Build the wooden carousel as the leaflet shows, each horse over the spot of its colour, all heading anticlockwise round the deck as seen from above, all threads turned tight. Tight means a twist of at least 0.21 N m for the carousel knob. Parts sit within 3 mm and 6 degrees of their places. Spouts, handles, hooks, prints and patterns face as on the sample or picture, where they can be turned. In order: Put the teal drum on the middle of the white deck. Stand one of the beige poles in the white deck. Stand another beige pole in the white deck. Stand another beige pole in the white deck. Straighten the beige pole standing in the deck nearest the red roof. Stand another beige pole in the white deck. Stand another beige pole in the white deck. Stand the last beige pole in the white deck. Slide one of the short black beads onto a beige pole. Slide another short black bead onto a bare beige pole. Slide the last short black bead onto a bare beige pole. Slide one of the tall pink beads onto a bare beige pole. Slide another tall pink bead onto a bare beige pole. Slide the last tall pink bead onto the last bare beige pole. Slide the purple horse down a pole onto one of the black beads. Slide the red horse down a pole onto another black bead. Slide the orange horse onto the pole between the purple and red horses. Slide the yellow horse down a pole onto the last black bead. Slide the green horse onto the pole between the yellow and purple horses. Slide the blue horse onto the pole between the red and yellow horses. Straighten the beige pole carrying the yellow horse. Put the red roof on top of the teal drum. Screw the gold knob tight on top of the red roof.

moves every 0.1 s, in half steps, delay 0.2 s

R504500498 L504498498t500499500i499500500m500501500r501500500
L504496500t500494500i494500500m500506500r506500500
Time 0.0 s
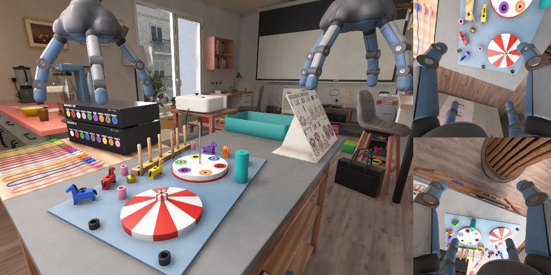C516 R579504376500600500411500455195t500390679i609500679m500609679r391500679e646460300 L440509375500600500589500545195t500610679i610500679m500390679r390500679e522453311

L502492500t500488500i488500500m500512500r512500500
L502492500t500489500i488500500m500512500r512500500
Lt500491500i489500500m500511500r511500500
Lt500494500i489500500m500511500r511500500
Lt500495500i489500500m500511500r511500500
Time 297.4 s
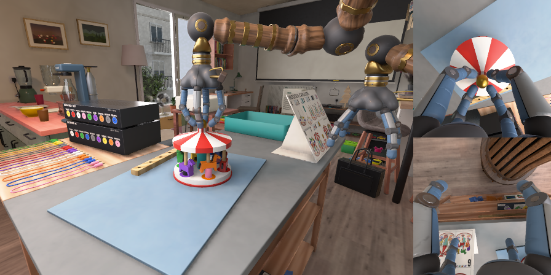C516 R630554419500600500400500498195t500390679i609500679m500609679r391500679e663512324 L497537426500600500479500402037t500528678i529500679m500471679r471500679e600473422

L502496498498400500500e497438540
L502496498498398502500
L502496498498398500500e493440532
L502498498500400500500
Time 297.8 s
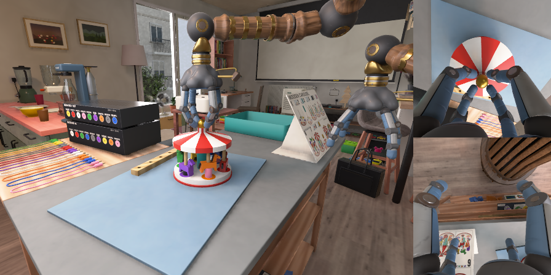C516 R630554419500600500400500498195t500390679i609500679m500609679r391500679e663512324 L497537426501600500562500421037t500528678i529500679m500471679r471500679e600459431

L502498500500400500500e489440528
L504498498500398500500
L504496498500398500500
L502496498498398500500e485444523
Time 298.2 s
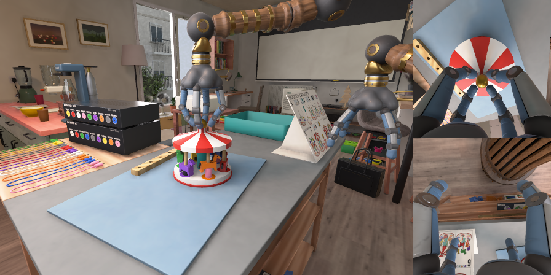C516 R630554419500600500400500498195t500390679i609500679m500609679r391500679e663511324 L497537426501600500599499487037t500528678i529500679m500471679r471500679e597446438

L502496498498398500500
L502498498500400502500e483450517
L502498498500400502500
L504496498500398500500
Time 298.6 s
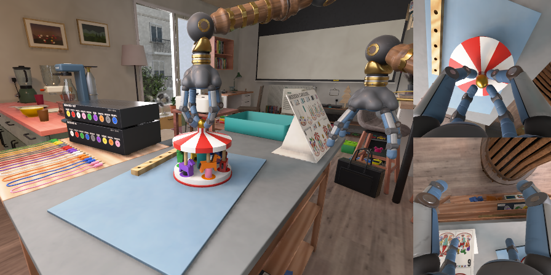C516 R630554419500600500400500498195t500390679i609500679m500609679r391500679e663512324 L497537426501600500580499561037t500528678i529500679m500471679r471500679e594434443

L502496498500400500500e476456511
L502498498500402500500
L502498500500404500500
L502498498498404500500e476462507
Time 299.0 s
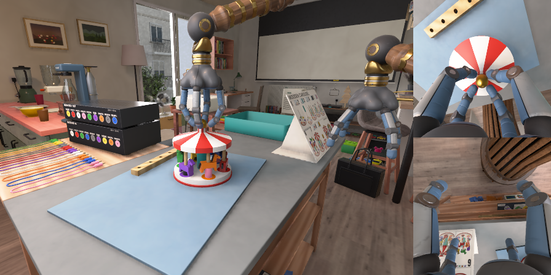C516 R630554419500600500400500498195t500390679i609500679m500609679r391500679e663512324 L497537426500600501515499599037t500528678i529500679m500471679r471500679e589423446

L502496498498404500500
L504496500500404500500e476462505
L504498498500404502500
L502498498500404502500e476466503
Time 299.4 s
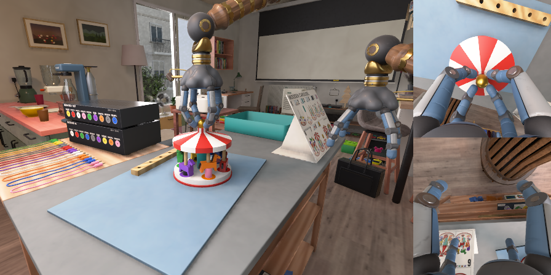C516 R630554419500600500400500498195t500390679i609500679m500609679r391500679e663511324 L497537426500600500453500588037t500528678i529500679m500471679r471500679e584415447

L502498498500416500500
L502496498500434500500
L502496498498462500500
L502498498500486500500
